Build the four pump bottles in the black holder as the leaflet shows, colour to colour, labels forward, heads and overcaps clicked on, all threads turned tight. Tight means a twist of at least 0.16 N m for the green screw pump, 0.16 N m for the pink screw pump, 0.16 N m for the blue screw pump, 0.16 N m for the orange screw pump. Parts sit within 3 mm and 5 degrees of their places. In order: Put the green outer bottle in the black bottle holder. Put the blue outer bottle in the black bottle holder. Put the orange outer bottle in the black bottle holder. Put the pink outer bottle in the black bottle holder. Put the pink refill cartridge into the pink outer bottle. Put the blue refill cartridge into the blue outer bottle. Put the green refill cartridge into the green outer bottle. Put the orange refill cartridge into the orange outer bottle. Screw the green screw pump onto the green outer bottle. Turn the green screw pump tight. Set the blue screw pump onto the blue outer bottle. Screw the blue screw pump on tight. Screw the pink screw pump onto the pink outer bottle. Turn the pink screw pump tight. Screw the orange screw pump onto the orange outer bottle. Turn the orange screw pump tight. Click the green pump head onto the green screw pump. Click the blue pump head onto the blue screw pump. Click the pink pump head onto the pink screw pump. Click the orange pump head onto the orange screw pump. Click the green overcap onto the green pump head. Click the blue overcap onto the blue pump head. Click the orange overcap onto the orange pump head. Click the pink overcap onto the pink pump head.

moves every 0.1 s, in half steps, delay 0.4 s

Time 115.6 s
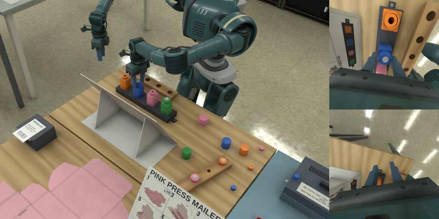C544 R427769616501600500519500598033e451697685 L477778577501600500568500574045e516698518

L500500500500408502500
L500500500500392502500e500500500
L500500498500386502500
L500500500500386502500
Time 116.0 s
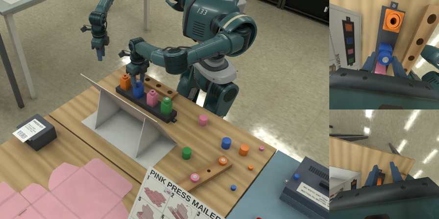C544 R427769616501600500519500598033e451697685 L477778577501600500560500580045e516698518

L500500500502388502500
L500500500500386502500
L500500500500386500500e500500500
L500500500500384502500
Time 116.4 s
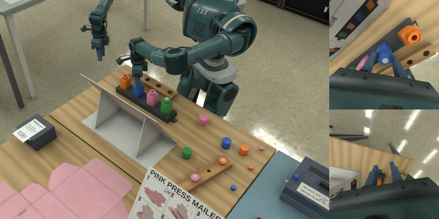C544 R427769616501600499519500598033e451697685 L477778577500600500488500599045e516699517

L500500500500384502500
L502500500500386502500
L500500500500388502500
L500500500500386502500
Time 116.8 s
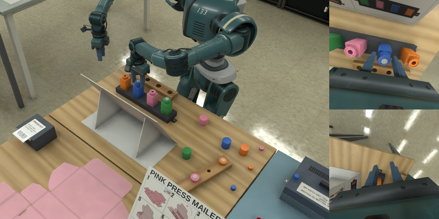C544 R427769616501600500519500598033e451697685 L477778577500600500412500547045e516700517

L500500500500386502500e500500500
L500500500500386502500
L500500500500386502500
L500500500500388502500
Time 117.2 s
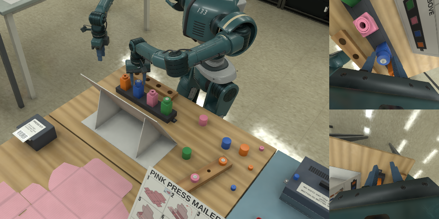C544 R427769616501600500519500598033e451697685 L477778577500600500407500464045e517701516

L500500500500402502500
L500500500500418500460
L500500500500452500460
L500500500500484500460
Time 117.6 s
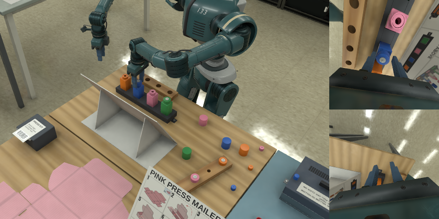C544 R427769616501600500519500598033e451697685 L477778577500600500466500406045e517702516

hold
L500502500500506500500
L500502498500534500500
L500502498500566500500
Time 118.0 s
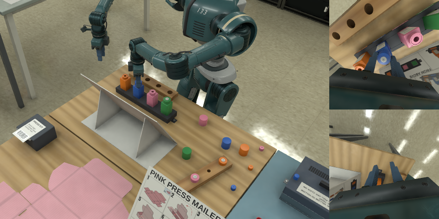C544 R427769616501600500519500598033e451697685 L477778577500600500514500401036e517703516

L500502498498592500500
L500502498498606498500
L500502498498612498500e494486506
L500502498498614500500
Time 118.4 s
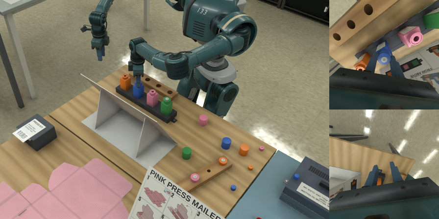C544 R427769616501600500519500598033e451697685 L477777577500600501497501400034e517703516

L498502498498614500500
L498502496498614500500
L498502496498614500500
L496502498498614500500
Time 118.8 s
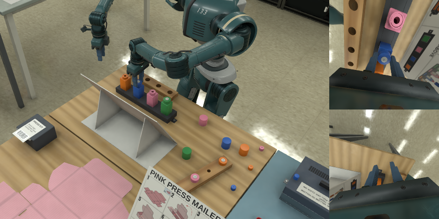C544 R427769616501600500519500598033e451698685 L477778577500600501427501432034e517701516

L496502498500614500500
L496502498500614500500
L496502498500614500500
L496502500498614500500e494490508
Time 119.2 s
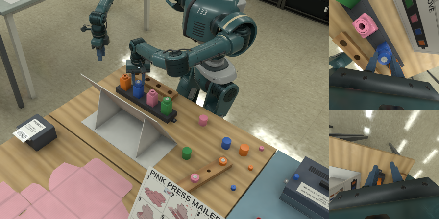C544 R427769616501600499519500598033e451698685 L478778577500600501400500500034e517700516

L496502500498614500500
L498502500500614500500
L500502498500614500500
L498502498498612500500
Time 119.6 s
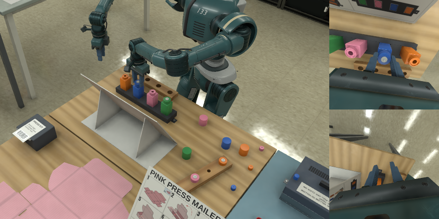C544 R427769616501600499519500598033e451697685 L477778577501600501443500582034e516699517

L498502498498600500500
L498502498498582500500
L498502498498548500500
hold
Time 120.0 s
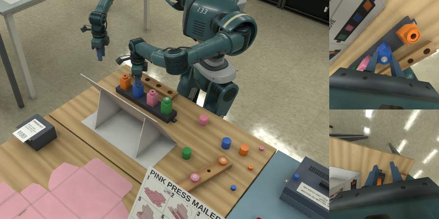C544 R427769616501600500519500598033e450697685 L477778577500600501524499597034e516698517

hold
hold
L498502498498500500511
hold
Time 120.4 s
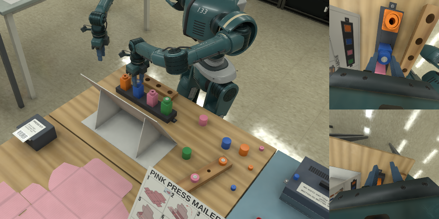C544 R427769616501600500519500598033e450697685 L477778577501600501567499574034e516698517

hold
hold
L500498500498484502500
L500500500498458502500
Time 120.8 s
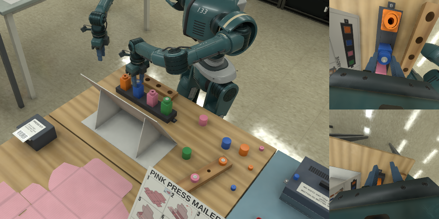C544 R427769616501600500519500598033e450697685 L477778577501600501568499574040e516698517

L500500500500434500500
L500500500500416500500
L500500498500406502500
Re498500500 L500500500500404502500e502498498
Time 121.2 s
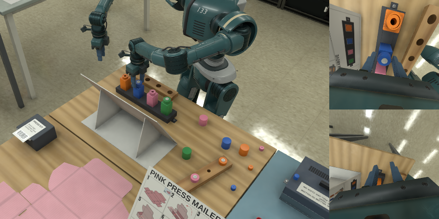C544 R427769616501600500519500598033e450697685 L477778577500600499556500583045e516698518

L500500500500412502500
L500500500500422502500
L502500500500446500460
L500500500500474500460
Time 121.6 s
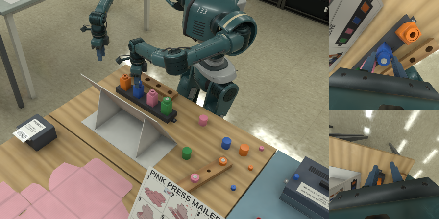C544 R427769616501600500519500598033e450697685 L477778577500600500502500600045e516699518

L500500500500494500460
hold
hold
hold
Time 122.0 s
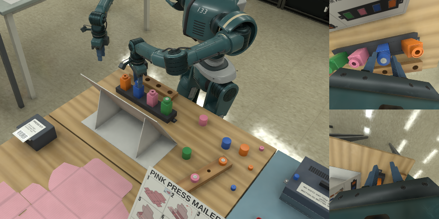C544 R427769616501600500519500598033e450697685 L477778577500600500453500589035e516699517

L500500500500516500500
L500500502500542500500
L500500500500566500500
L500500500500584498500
L500500500500592498500
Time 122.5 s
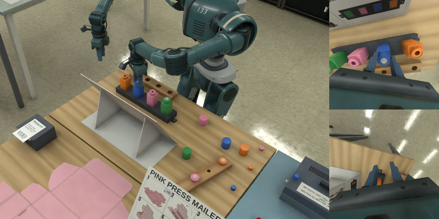C544 R427769616501600500519500598033e450697685 L477778577500600500458500591034e516699517

L500500500500594498500
L500500498498590498500
L500500498498578498500
L500500498498554500500
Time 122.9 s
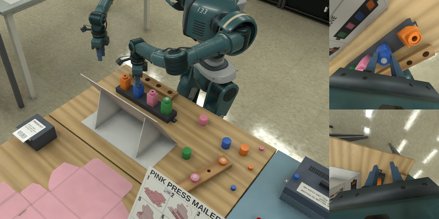C544 R427769616501600500519500598033e450697685 L477778577500600501515499599034e516699517

L500500498498526500500
hold
hold
L500500496498498500511
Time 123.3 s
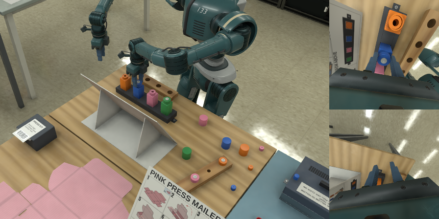C544 R427769616501600500519500598033e450697685 L477778577501600501562499578034e516699517

hold
hold
hold
L500500502500496500500
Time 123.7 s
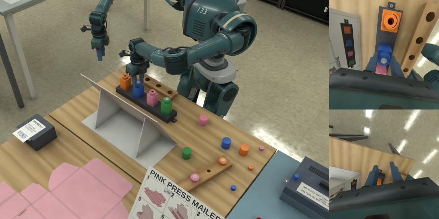C544 R427769616501600500519500598033e450697685 L477778577501600501568499574035e516699518

L500500502500472500500
L500500500500446502500
L500500500500424502500e498496502
L500500500500410500500
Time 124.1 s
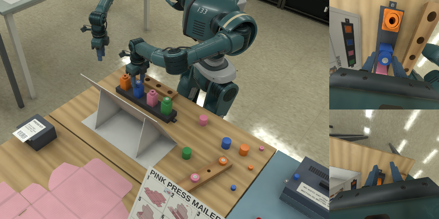C544 R427769616501600500519500598033e450697685 L477778577500600500567500574045e516699517

L500498500500406500500
L500500500500406502500
L500502500500416502500
L500500500500432502460
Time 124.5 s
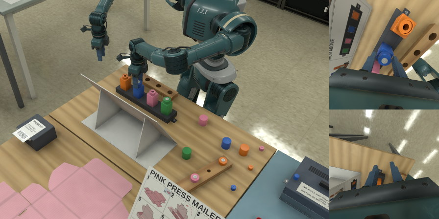C544 R427769616501600500519500598033e450697685 L477778577500600500528500596045e516698518

L500500500500462500460
L500500500500488500460
L500500500500498500465
L500500500500504500500
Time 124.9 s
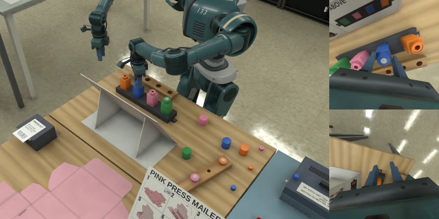C544 R427769616501600500519500598033e451697685 L477778577500600500459500591044e516699517

L500500500500528500500
L500500500500556500500
L500500500500578498500
L500500500500590498500
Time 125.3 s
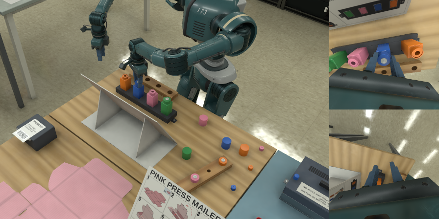C544 R427769616501600500519500598033e451697685 L477778577500600500454500589034e516699517

L500500500500594498500
L500500498498594498500
L500500498498584498500
L500498498498568498500
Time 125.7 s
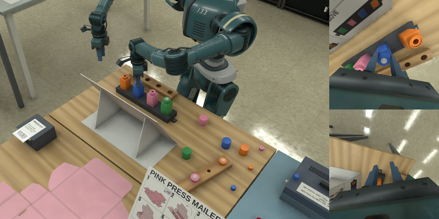C544 R427769616501600500519500598033e451697685 L477778577500600500506500600034e516699517

L500498498498540500500
hold
hold
L500500498498500500511
